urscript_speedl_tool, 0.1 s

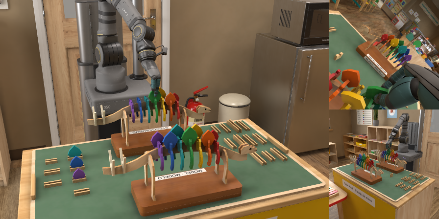R -33 433 1176, 0 100 0, 27 0 -96, 0, tips 13 32 105, 13 46 106, 5 37 57. Base. Camera 653, 0 39 92, 100 0 0

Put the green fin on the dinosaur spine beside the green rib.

speedl(in_tool([0.002, 0.008, 0.007, 0.04, -0.01, 0.01]), a=5)
rq_move(255)
set_thumb([0.000, 0.000, 0.000])
set_index([0.000, 0.000, 0.000])
set_middle([0.000, 0.000, 0.000])
set_base([0.000, 0.000, 0.00])
